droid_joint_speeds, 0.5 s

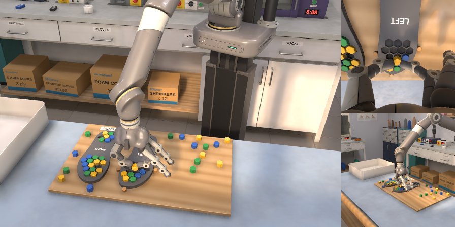R joints 4 63 3 77 -12 48 -127, 700 -8 59, -2 4 -100, -37 93 5, 12, tips 0 -21 158, 30 116 164, 0 15 160, -30 115 164. Torso joints 882. Base. Camera 1385 535 862, -71 -42 -56, -52 86 1

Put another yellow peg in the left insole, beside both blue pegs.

[0.00, 0.02, 0.00, -0.02, -0.01, 0.01, -0.02, 1.00, 0.000, 0.000, 0.000, 0.000, 0.000, 0.000, 0.000, 0.000, 0.000, 0.000, 0.000, 0.000, 0.000, 0.000, 0.000, 0.000]
